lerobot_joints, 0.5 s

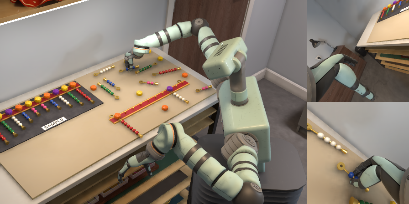R joints 126 95 -123 100 -135 82 -107, 552 -505 22, 0 0 -100, 48 -88 0, 11, tips 13 25 105, 18 48 106, 3 49 105. L joints 137 111 -95 123 115 -98 87, 476 373 181, 0 0 -100, -96 -29 0, 81, tips 13 10 103, 18 -89 104, 3 -90 105. Torso joints 133. Base. Camera 485 1325 1227, -3 -79 -61, -100 -3 9
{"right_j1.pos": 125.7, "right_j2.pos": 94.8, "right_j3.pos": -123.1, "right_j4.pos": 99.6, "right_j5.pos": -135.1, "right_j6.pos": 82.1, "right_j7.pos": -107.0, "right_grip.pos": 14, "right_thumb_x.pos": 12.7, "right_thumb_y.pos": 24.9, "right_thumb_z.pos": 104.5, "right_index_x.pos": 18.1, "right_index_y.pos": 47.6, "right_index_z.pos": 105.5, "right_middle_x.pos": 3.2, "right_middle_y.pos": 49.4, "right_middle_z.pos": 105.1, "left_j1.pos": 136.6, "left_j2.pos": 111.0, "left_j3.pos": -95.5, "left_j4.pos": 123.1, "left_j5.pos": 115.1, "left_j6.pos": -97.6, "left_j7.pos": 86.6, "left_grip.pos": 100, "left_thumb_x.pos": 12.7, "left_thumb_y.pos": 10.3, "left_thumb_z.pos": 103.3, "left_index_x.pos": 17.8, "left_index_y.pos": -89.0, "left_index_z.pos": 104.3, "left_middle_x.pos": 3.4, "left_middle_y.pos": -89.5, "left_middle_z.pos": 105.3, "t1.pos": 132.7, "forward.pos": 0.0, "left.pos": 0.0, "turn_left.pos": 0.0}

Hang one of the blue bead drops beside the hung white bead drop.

{"right_j1.pos": 127.6, "right_j2.pos": 95.2, "right_j3.pos": -122.7, "right_j4.pos": 99.7, "right_j5.pos": -135.1, "right_j6.pos": 84.8, "right_j7.pos": -109.1, "right_grip.pos": 0, "right_thumb_x.pos": 14.9, "right_thumb_y.pos": 42.9, "right_thumb_z.pos": 98.7, "right_index_x.pos": 17.1, "right_index_y.pos": 35.6, "right_index_z.pos": 101.5, "right_middle_x.pos": 4.2, "right_middle_y.pos": 44.4, "right_middle_z.pos": 103.1, "left_j1.pos": 136.6, "left_j2.pos": 111.0, "left_j3.pos": -95.5, "left_j4.pos": 123.1, "left_j5.pos": 115.1, "left_j6.pos": -97.6, "left_j7.pos": 86.6, "left_grip.pos": 100, "left_thumb_x.pos": 12.7, "left_thumb_y.pos": 10.3, "left_thumb_z.pos": 103.3, "left_index_x.pos": 17.8, "left_index_y.pos": -89.0, "left_index_z.pos": 104.3, "left_middle_x.pos": 3.4, "left_middle_y.pos": -89.5, "left_middle_z.pos": 105.3, "t1.pos": 132.7, "forward.pos": 0.0, "left.pos": 0.1, "turn_left.pos": 0.0}
